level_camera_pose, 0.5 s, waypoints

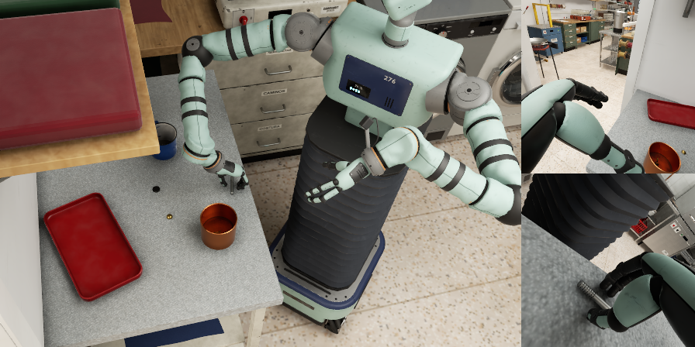R 19 1384 1007, 0 100 0, 100 0 0, 27, tips 13 20 104, 18 60 105, 3 59 105. L 207 1039 778, -68 65 32, 43 0 90, 81, tips 13 10 103, 18 -89 104, 3 -89 105. Camera 2277, 6 79 60, 100 -7 0
R505846502500600500600500500027t500500500i500500500m500500500 L552760444432565532543500590081t500500500i500500500m500500500

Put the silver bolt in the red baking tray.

R505846502500600500600500500014t499506500i500493500m500490500
